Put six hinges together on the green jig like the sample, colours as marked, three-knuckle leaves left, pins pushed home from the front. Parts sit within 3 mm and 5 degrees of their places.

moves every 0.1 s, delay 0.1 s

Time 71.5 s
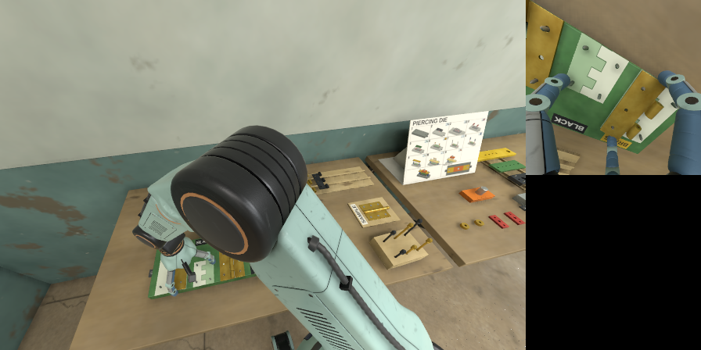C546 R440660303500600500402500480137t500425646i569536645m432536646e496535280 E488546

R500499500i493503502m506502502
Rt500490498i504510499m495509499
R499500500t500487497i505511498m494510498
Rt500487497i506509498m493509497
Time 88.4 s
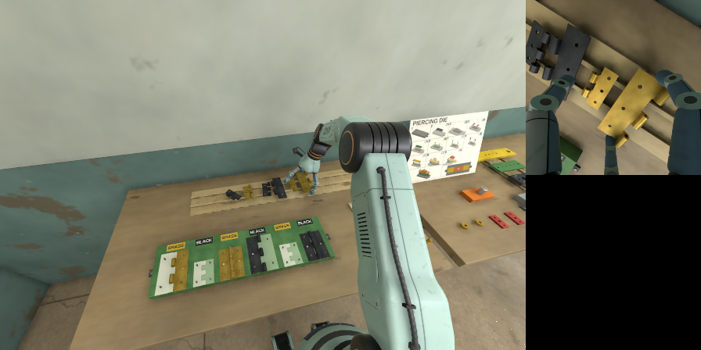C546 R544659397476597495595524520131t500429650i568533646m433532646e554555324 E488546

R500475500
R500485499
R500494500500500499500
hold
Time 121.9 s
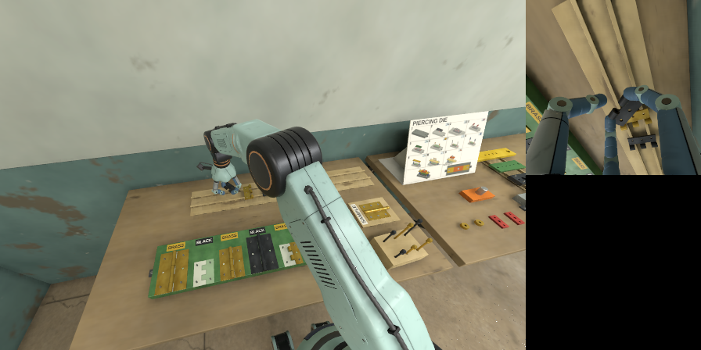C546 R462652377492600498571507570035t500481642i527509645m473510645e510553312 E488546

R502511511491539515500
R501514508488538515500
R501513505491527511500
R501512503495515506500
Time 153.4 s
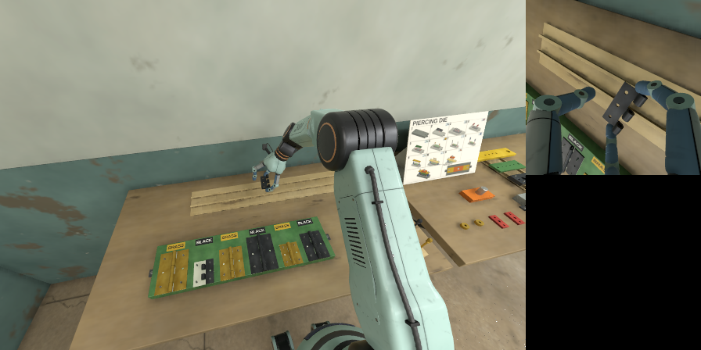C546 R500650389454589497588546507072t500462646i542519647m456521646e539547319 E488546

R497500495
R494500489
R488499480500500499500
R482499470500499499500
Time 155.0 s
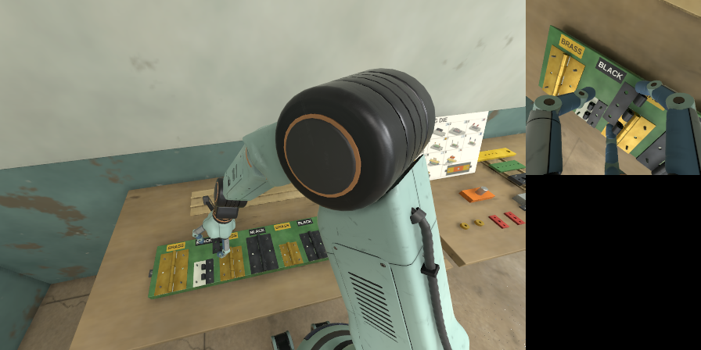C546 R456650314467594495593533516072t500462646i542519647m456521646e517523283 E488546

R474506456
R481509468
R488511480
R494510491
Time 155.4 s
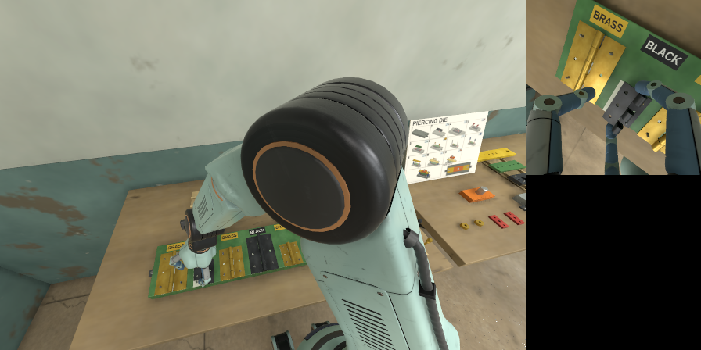C546 R447654299468595495593532517072t500462646i542519647m456521646e511524279 E488546

R498506497
hold
hold
hold
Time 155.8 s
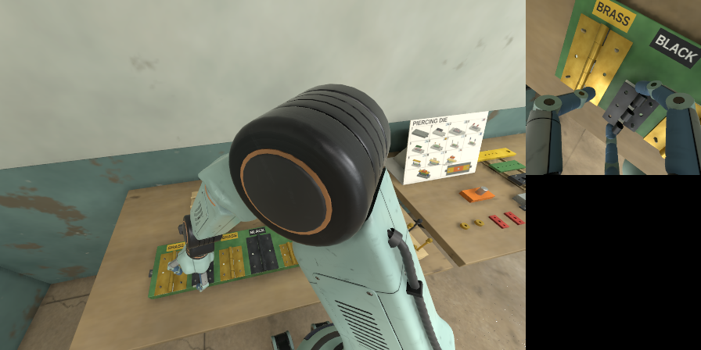C546 R447655298468595494593532517072t500462646i542519647m456521646e510524279 E488546

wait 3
R500502501
R499503502501500501500
R499504501
R500503500501500501500
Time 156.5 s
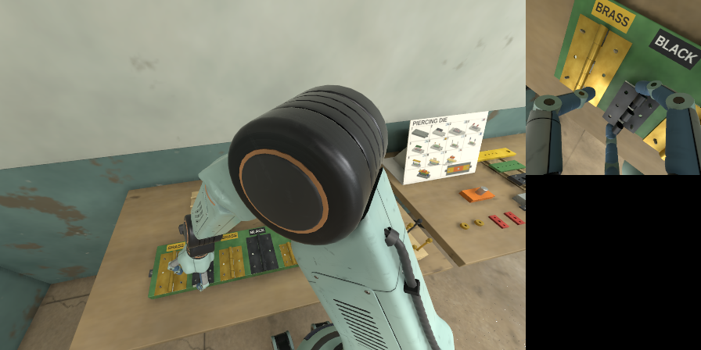C546 R446656299467594495593533517072t500462646i542519647m456521646e509525279 E488546

R501502499
R501501499
R500501499
R500501498
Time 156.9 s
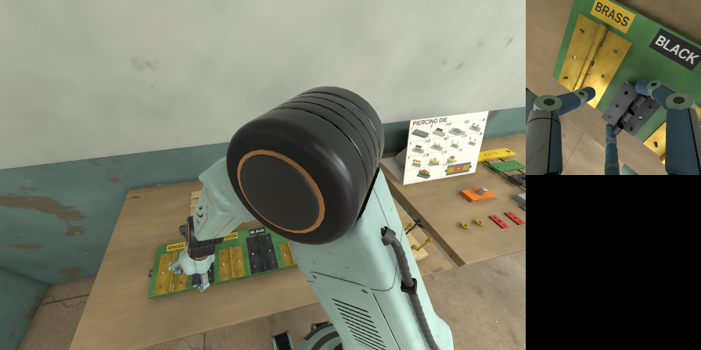C546 R447657299467594495593534518072t500462646i542519647m456520646e509525280 E488546

R500501499
hold
R500501501
hold
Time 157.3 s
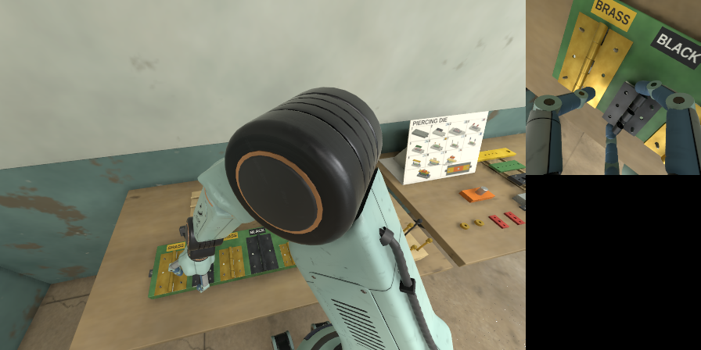C546 R446658298467594495593534518072t500462646i542519647m456521646e509525280 E488546

hold
hold
R500500501i487496498m514496498
R500501501t500494501i493500500m508499500
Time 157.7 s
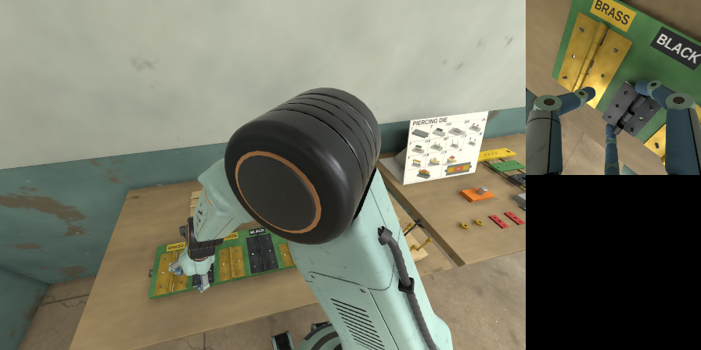C546 R446658298467594495593534518072t500462646i542519646m456521646e509525280 E488546

Rt500485501i503506500m498505500
R499500500t500480501i510509500m493508500
Rt500484500i510510500m493508500
R499499500i510511500m494507500
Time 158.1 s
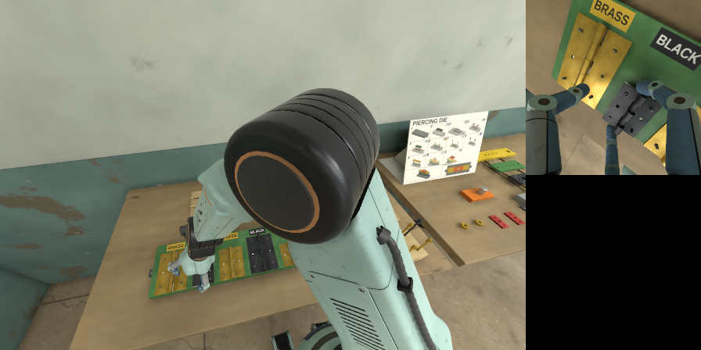C546 R446658299467594496593534518090t500446647i546522647m452526647e509525280 E488546

Ri508510500m497503500
R499500500i506509499m500501500
hold
hold
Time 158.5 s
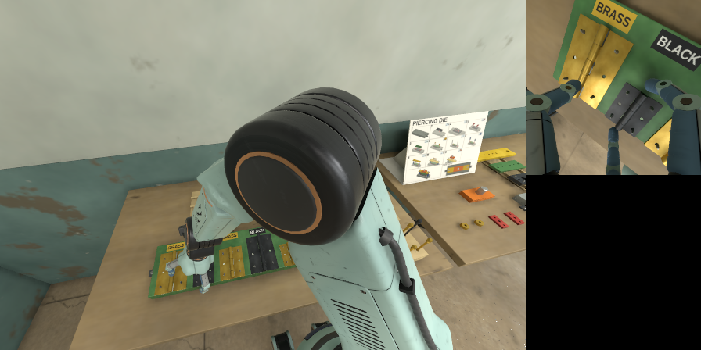C546 R446657298467594496593533518103t500441646i553530646m448530647e509525280 E488546

hold
R500497500i501504500
R500492500i501503500
R500483500i498498501
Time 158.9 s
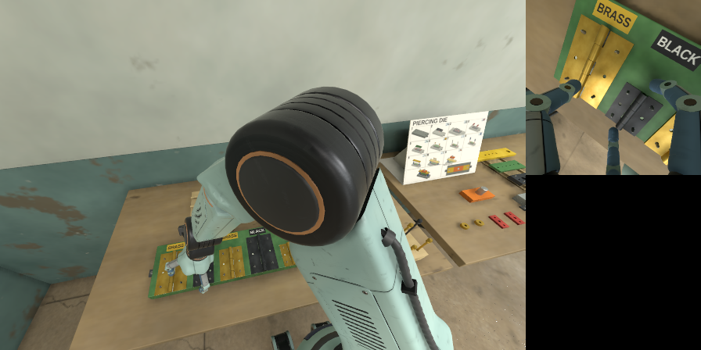C546 R446656298467594496593533518106t500441646i555535646m449530647e510524279 E488546

R501478500i497496501
R501481500i497496500
R500487500i498497500
hold
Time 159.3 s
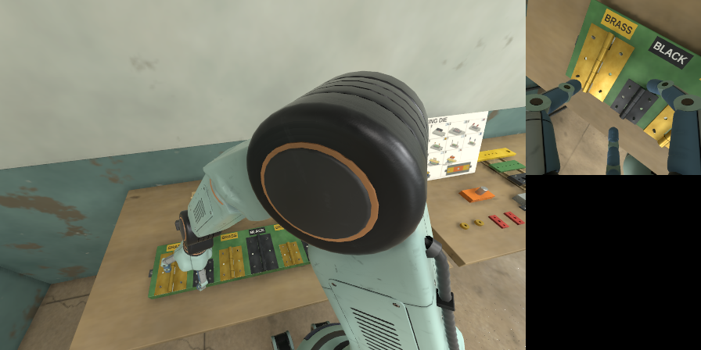C546 R446648298467594496592534518103t500441646i552530646m449530647e514521276 E488546

hold
R500500500
hold
B499500501
B493497506
B482492516
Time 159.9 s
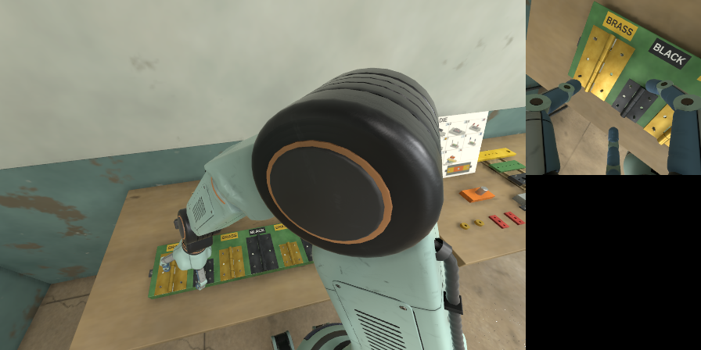C546 R446648298467594495592534518103t500441646i552530647m449530647e515520275 E488546

B469485527
B458479537
B451475544
B447474547
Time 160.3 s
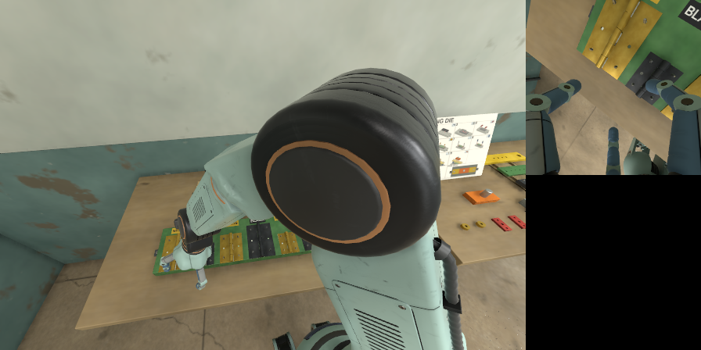C546 R446648298467594495593534518103t500441646i552530647m449530647e516521272 E488546

B446473548
B448474547
B454477542
B463481534
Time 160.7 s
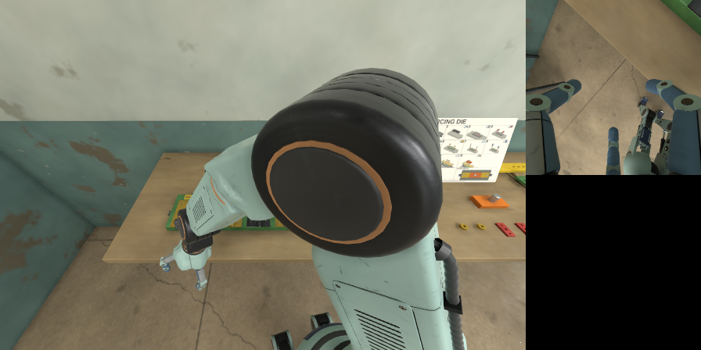C546 R446647299467594496592534518103t500441646i552530647m449530647e515521274 E488546

B474487524
B487494512
hold
hold
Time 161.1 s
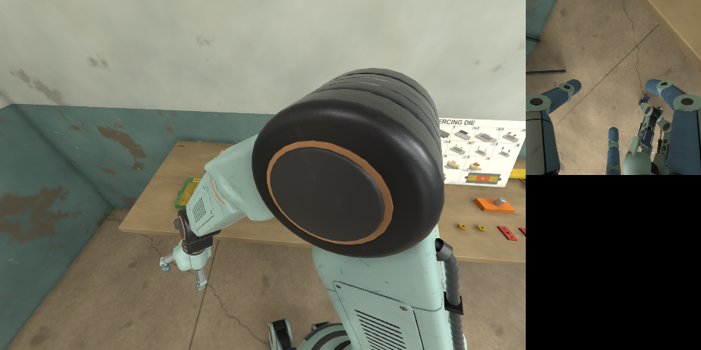C546 R446647299466594496592534518103t500441646i552530647m449530647e514521276 E488546

hold
hold
hold
hold
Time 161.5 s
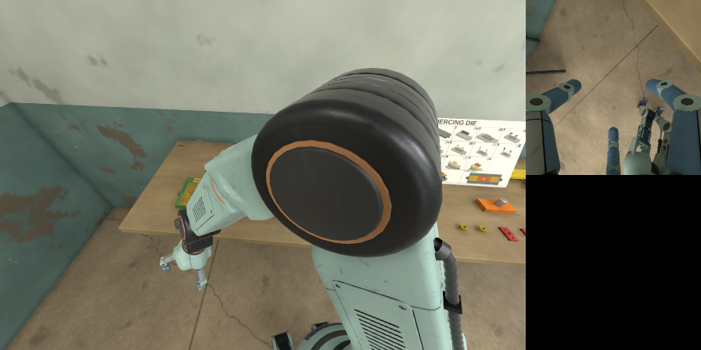C546 R446648298467594495592534518103t500441646i552530647m449530647e514521276 E488546

hold
R505499502t500506500i494496500m506497500
R512498503t500511500i489494500m510494500
R522497506501499500500i489494500m510494500
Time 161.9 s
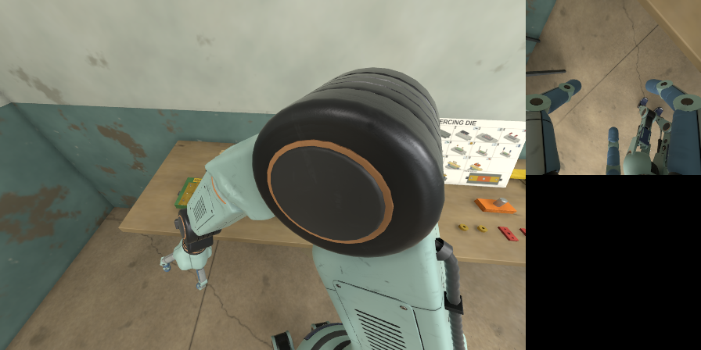C546 R448647299467594495592534518097t500444646i549528647m451528647e516520276 E488546

R532496510502497500500t500507500i489494500m510494500
R545494514504492499500t500504500i490494500m510494500
R554492517506488498500t500507500i490494500m510494500
R560491518508485497500t500511500i490494500m511494500
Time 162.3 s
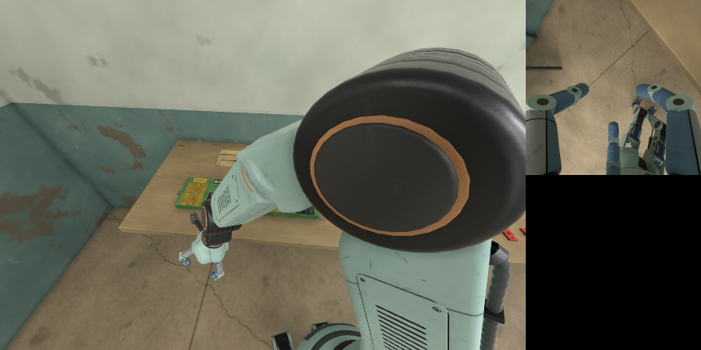C546 R463645304467594497591532527071t500453647i536521647m463521647e527515274 E488546

R562491519509483497500t500512500i490494500m511494500
R564491519509481496500t500512500i490494500m511494500
R564492519509480495500t500512500i489494500m511493500
R564492520509479493500t500512500i490495500m507496500
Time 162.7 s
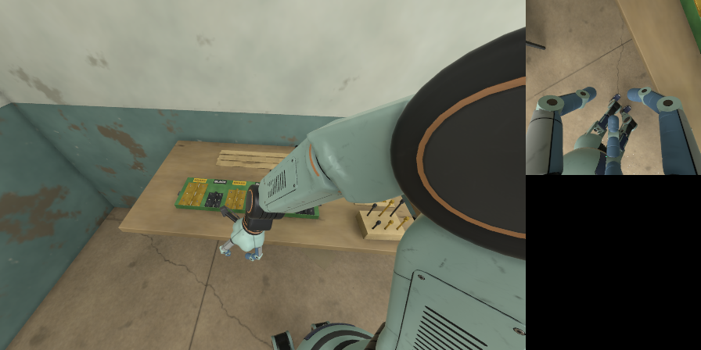C546 R490641312471596501582524553043t500467647i525514647m476514647e540511269 E488546

R564491520509478493500t500512500i495497500m505497500
R564491520508477492500t500505500i496498500m504498500
R563492519507477492500t500502500i499499500m501499500
R563492520506477492500t500503499i494496498m506496498
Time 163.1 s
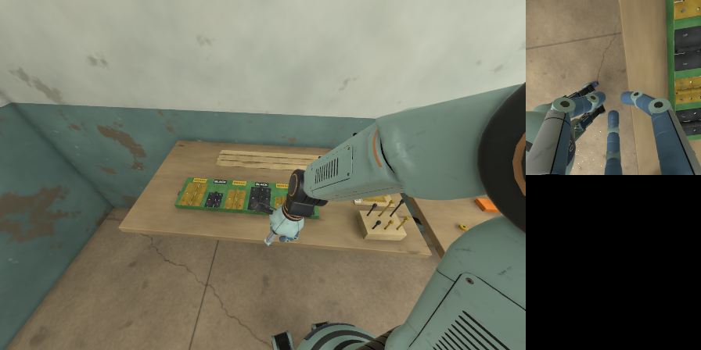C546 R517637320479598505561510579025t500479647i517510647m482510647e546509264 E488546

R565491520505476491500t500501500i499499500m501499500
R565491520504477491500t500504499i495497498m506497498
R564491520503478491500t500501500i502501500m499501500
R563491520501478492500
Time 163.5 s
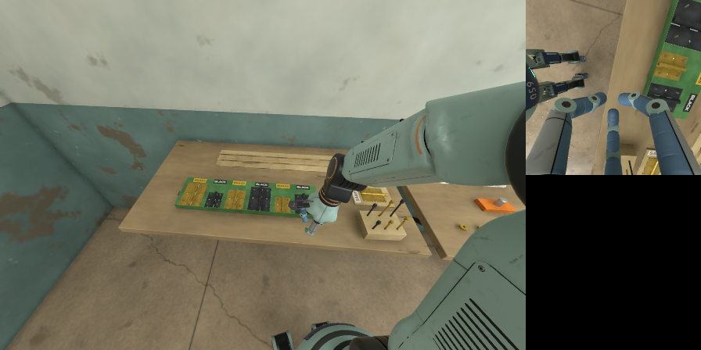C546 R545633329487599506531498595018t500481646i514508646m486508646e550509265 E488546

R563491521500479492500i503502501
R565491521499481493500
R563492520498483494500
R563492520498484495500
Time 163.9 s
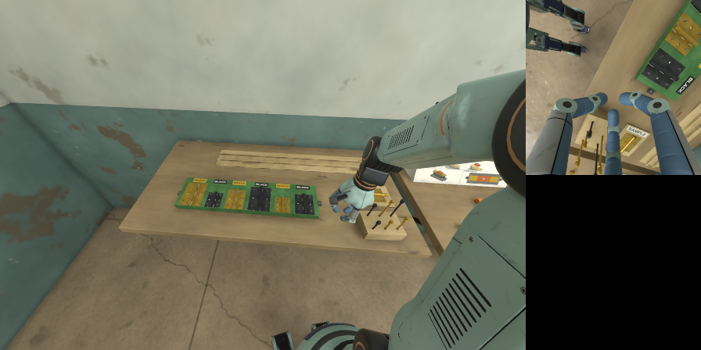C546 R572629337495600503502497600021t500481646i516509646m484509646e555512273 E488546

R564492520498486495500
R563494520499490496500
R559496519
R551500516
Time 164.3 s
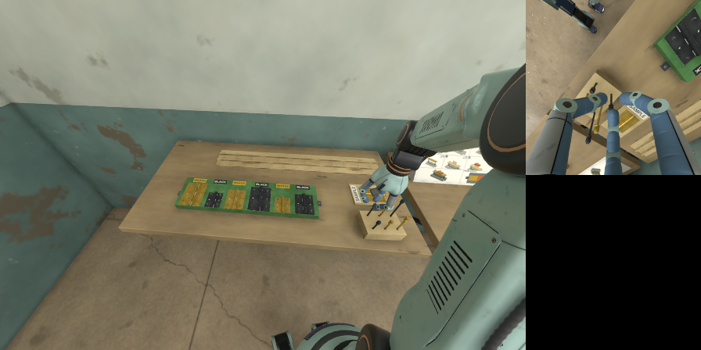C546 R599626345499600500484500599021t500481646i516510646m484509646e565517283 E488546

R539503512500499499500
R527504508
R516503505500500499500
R507502502
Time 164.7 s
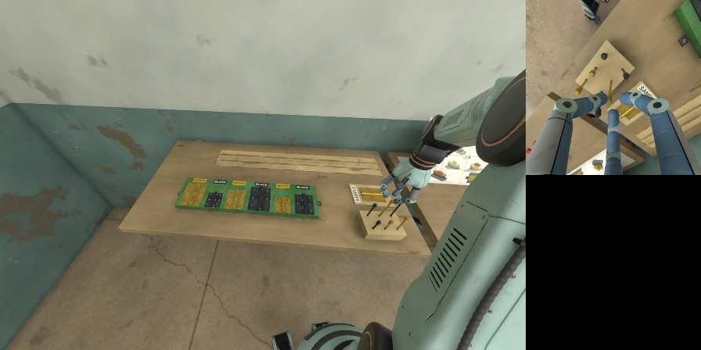C546 R614627350499600500483500599021t500481646i516510646m484509646e572521288 E488546

R502501501
hold
hold
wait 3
R501504499
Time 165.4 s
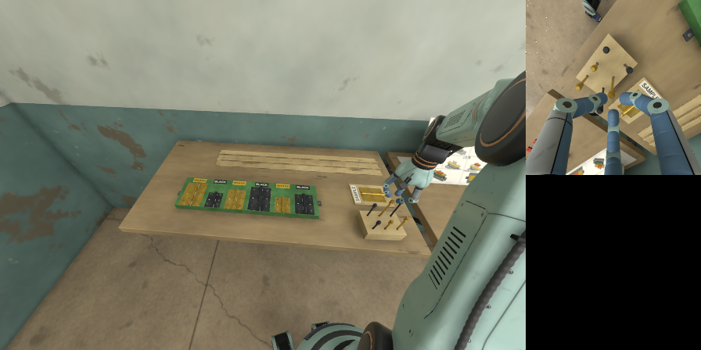C546 R615628350500600500483500599021t500481646i516510646m484509646e572521289 E488546

R501509498
R501512498
R500512500t500504500i496498500m504498500
R500510500
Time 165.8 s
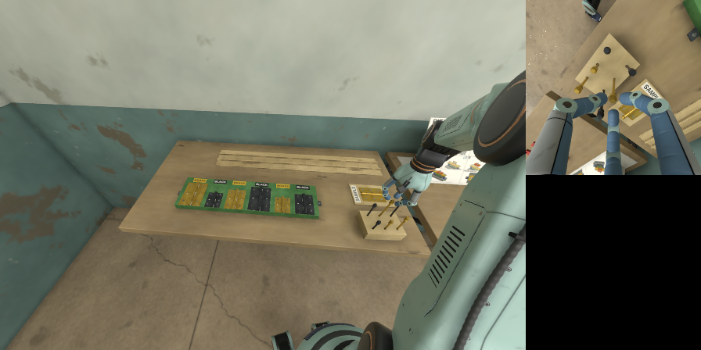C546 R615632350500600500483500599020t500482646i516509646m484509646e573522290 E488546

R500506500t500504500i496498500m504498500
R500502500t500504500i496497500m504498500
R500501500t500504500i496497500m504498500
Rt500504500i496497500m504497500
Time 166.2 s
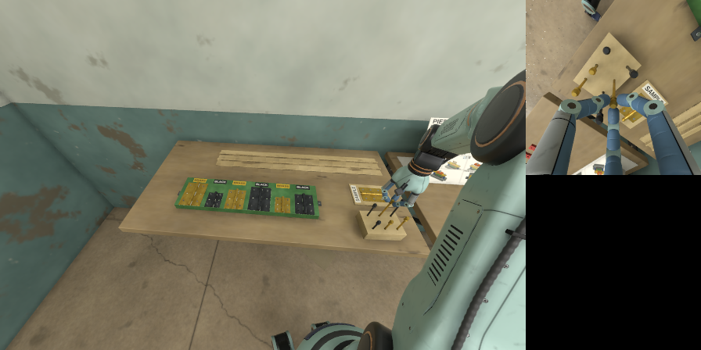C546 R615634350500600500483500599010t500487647i512507647m489507647e574523291 E488546

Rt500503498i495497497m505497497
Rt500511494i485491490m514491490
Rt500518489i476486482m523487482
R500499500t500520488i475486481m524486481
R500497500m523486482
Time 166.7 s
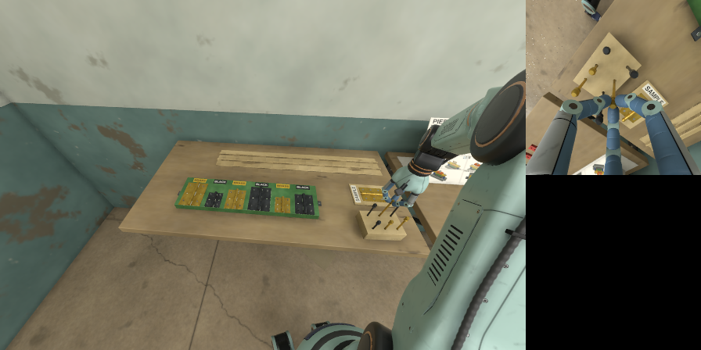C546 R615634350500600500483500599006t500488646i510506646m491506645e574523291 E488546

R500494500m523486483
R500491500
R500486500
R500481500
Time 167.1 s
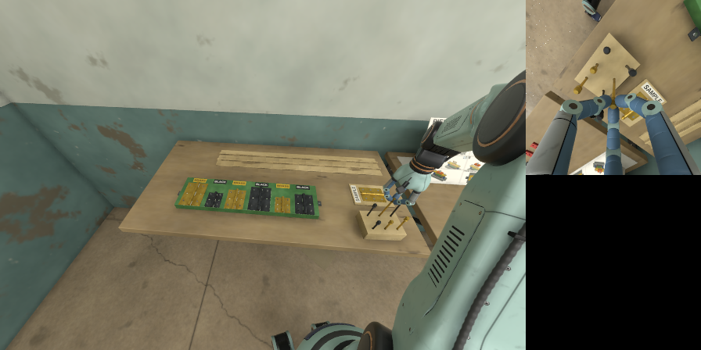C546 R615630350500600500483500599006t500488646i510506646m491506645e573522289 E488546

R500477500
R500477500
R500485500
hold
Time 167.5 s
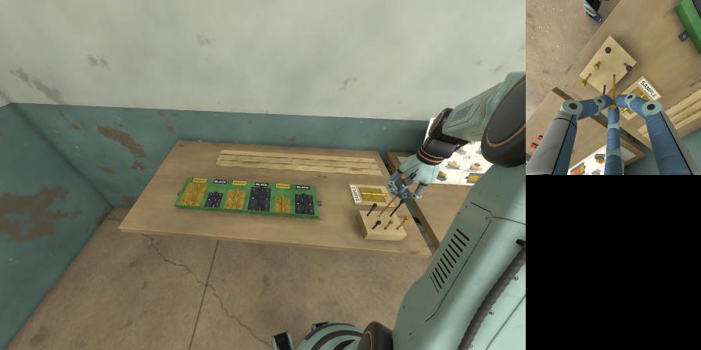C546 R615621350500600500483500599006t500488646i510506646m491506645e571519286 E488546

Rt500517491i479487485m520488486
Rt500513493i483490489m516490490
R500499499
R499495496
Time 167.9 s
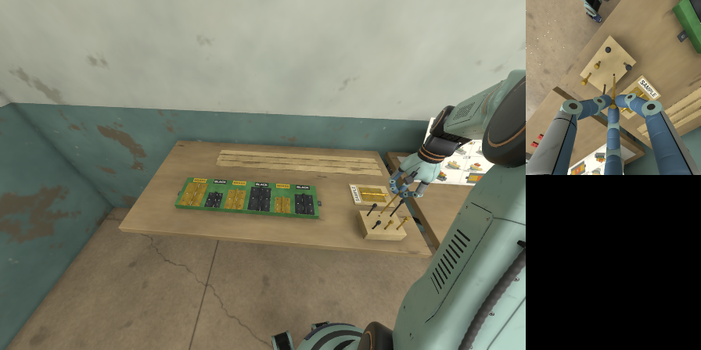C546 R615621350500600500483500599007t500488646i510506646m490506646e571519286 E488546

R498490493m516490489
R496483487
R493476482
R484470476498498500500
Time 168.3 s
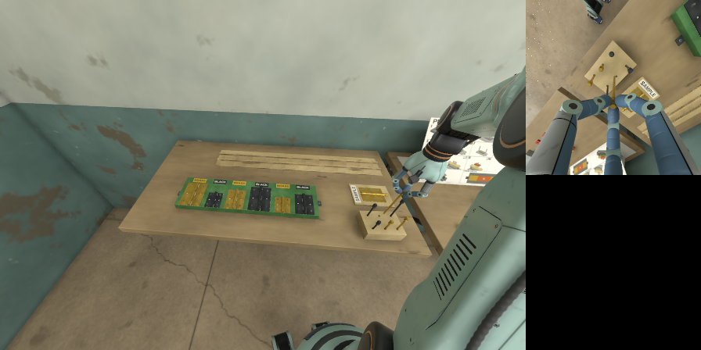C546 R613614344500600500483500599007t500488646i510506646m490506646e567516280 E488546

R473469474496495499500t500515492i482489488m517489488
R459477478492491499500t500516491i481488487m519489487
R449487483489486498500t500518490i479487485m521487485
R441497488486481496500t500519488i476486482m523486483
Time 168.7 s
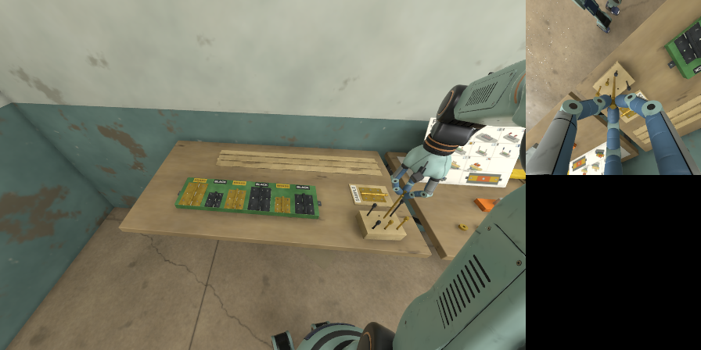C546 R598604335503600491471510595007t500488646i510506646m491506646e557510270 E488546

R436504491484478495500
R434510493483476494500
R434513494483474492500
R434516494484472490500
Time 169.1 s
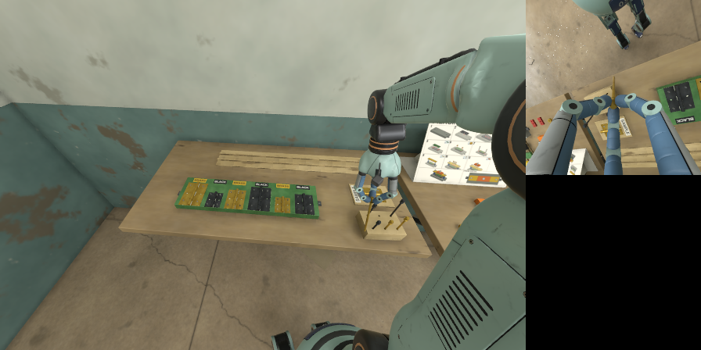C546 R570607331521594471443535574006t500489645i510506646m491506646e550511271 E488546

R435518494485471488500
R434519493486470486500
R435519493488469485500
R435519493490468484500
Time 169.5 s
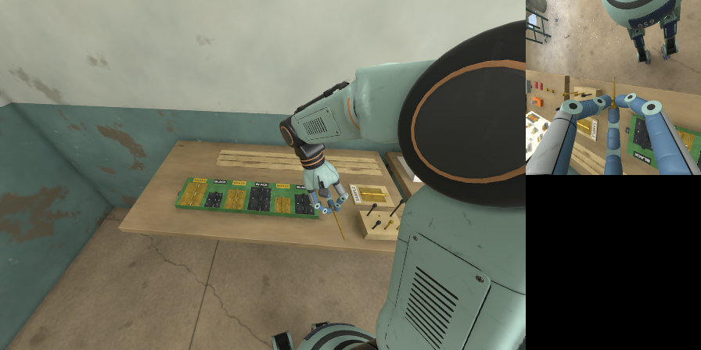C546 R543615327554579470428561533006t500489645i510506646m491506646e538516280 E488546

R436519492493468483500
R437520491496467483500
R437520490498465483500
R437519490501465483500
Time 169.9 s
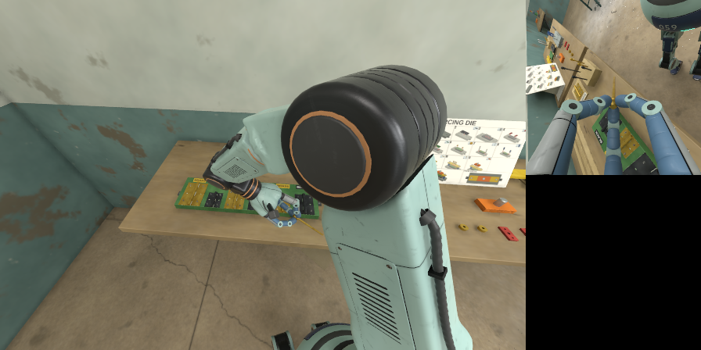C546 R517622325581559500441580494006t500489645i510506646m491506646e514525284 E488546

R437519490503465483500
R437520490506464484500
R439520490508465486500
R440520490509465488500
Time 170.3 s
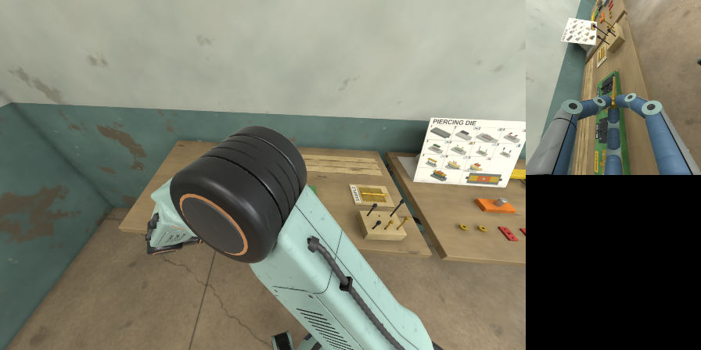C546 R490630322580537548471593478006t500489645i510506646m491506646e490538276 E488546

R441519491510466490500i477485482
R440519491511467492500
R441519492511469494500
R441520493512469495500
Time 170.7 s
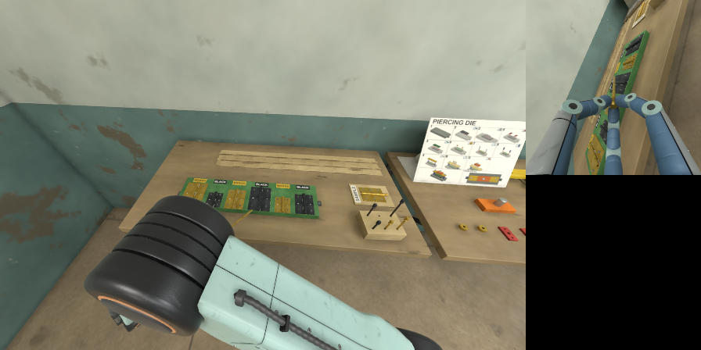C546 R463638319551517584493598484006t500489645i510506646m491506646e474552265 E488546

R441519494511471497500
R442519494510473499500
R442520495509477499500
R446524496505486500500
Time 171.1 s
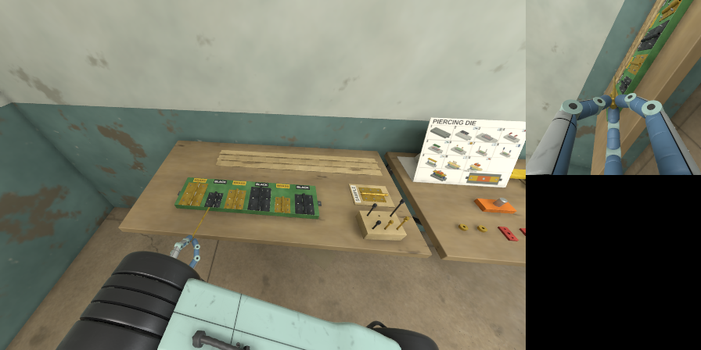C546 R436646315515502599500600498006t500489645i510506646m491506646e465567257 E488546

R452527498502494500500
R464529501
R478528503
R490522504
